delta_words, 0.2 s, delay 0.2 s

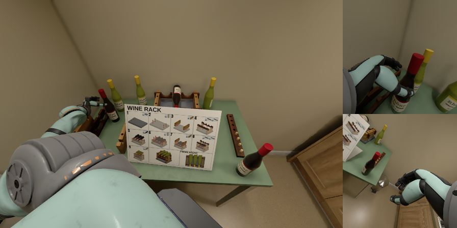R 418 288 3, 0 100 0, 33 0 94, 26, tips 12 20 105, 20 59 105, 6 59 105. L -398 461 532, 49 52 70, 81 2 -58, 63, tips 13 -2 105, 20 -77 106, 6 -77 105. Base. Head 42 46. Camera 640, -1 73 68, 100 2 0

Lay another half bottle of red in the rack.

R right 0 tipaway 0 open 1t500499500m500501500 L left 3 down 7 near 4 tipnear 1 ccw 1 tipright 1 close 1t500500500i500500500m500500500 B500500500 E500500
